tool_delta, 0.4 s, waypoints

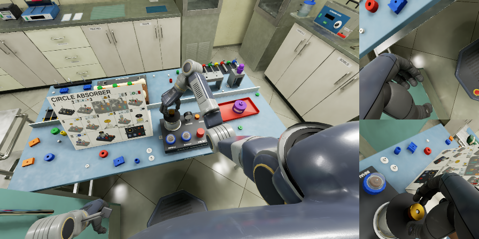R -41 573 428, 0 100 0, -89 0 -46, 36, tips 15 21 124, 24 72 125, 7 73 125, -10 40 66, -21 39 60. L -278 645 -31, 15 88 -44, 28 -47 -84, 40, tips 15 -19 124, 21 -74 125, 4 -74 126, -12 -75 122, -27 -77 109. Base. Head -18 56. Camera 738, 0 83 55, 100 0 0

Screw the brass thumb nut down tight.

R500500500500500459489t500506500i500495500m500493500r500501499l500500500 L500500500501501500501t500501500i500501500m500500500r500500500l500500500 B500500500
